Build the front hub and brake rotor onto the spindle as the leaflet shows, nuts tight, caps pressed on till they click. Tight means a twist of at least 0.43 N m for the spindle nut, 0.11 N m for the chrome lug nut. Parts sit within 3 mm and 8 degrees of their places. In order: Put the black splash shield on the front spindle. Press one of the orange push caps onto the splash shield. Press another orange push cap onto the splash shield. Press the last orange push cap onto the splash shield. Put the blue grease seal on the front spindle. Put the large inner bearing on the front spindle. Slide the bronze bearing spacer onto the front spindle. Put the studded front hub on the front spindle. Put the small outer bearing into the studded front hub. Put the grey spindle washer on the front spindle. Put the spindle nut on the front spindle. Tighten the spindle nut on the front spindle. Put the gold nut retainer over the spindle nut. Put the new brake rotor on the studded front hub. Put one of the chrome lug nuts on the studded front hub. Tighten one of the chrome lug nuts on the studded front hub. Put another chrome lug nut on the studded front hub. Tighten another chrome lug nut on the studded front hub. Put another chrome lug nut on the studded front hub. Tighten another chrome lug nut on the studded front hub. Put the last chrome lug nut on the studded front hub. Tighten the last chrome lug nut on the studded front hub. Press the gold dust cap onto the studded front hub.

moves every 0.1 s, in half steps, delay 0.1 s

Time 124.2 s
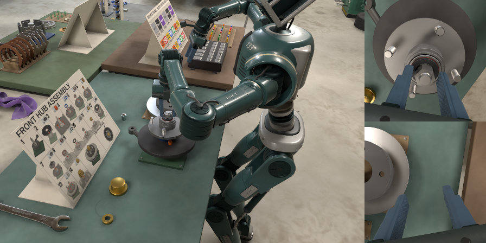C535 R514664617466594496488500599048e588611669 L495667500500600500598500521034e514621429

L500500500500382502500
L502500500500382500500
L500500500500380500500
L500500500498382500500e498492500
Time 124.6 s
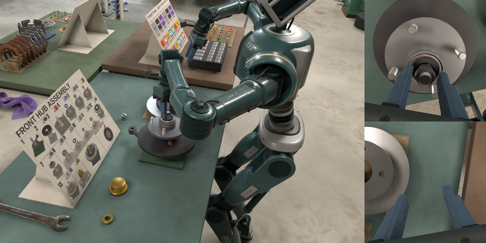C535 R514664617466594496488500599048e589611669 L495666500500600500547500588034e515621428

L500500500498382500500
L500500500500382502500
L500500500500382502500
L500500500500382500500
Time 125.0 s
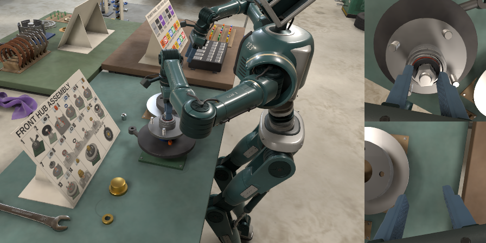C535 R514664617466594496488500599048e589612669 L495666500500600500463500593034e515620428

L500500502498380500500
L500500500498406500478
L500500500500454500500e498494500
hold
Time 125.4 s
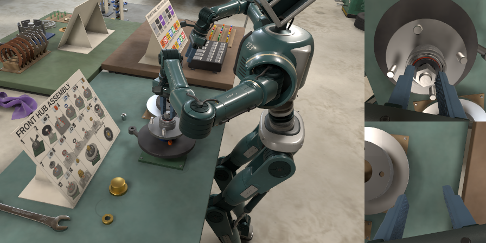C535 R514664617466594496488500599048e589612669 L495666500500600500416500554026e514621429

hold
hold
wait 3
L500500500500548500500
L500500500500598500500
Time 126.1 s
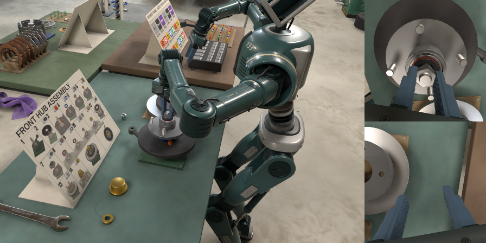C535 R514664617466594496488500599048e589612669 L495666500500600500417500555023e514620429

L500500500500618500500
L500500500502618498500
L500500500502616498500e500494498
L500500500500618498500
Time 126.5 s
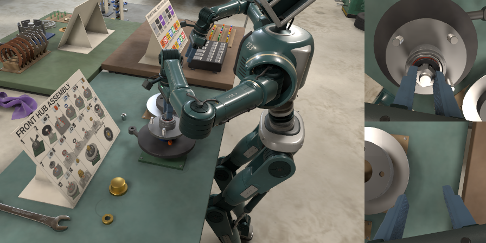C535 R514664617466594496488500599048e589612669 L495667500500600500486500599023e514620429

L500500500500620498500
L500500500502618498500
L500500500500620498500
L500500500500618498500
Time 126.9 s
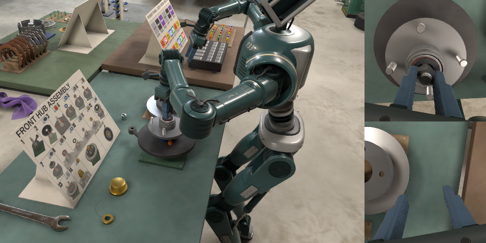C535 R514664617466594496488500599048e589612669 L495667500499600500567501574023e514621428

L500500500500620498500
L500500500500618498500e500496500
L502500500500620496500
L502500500500618496500
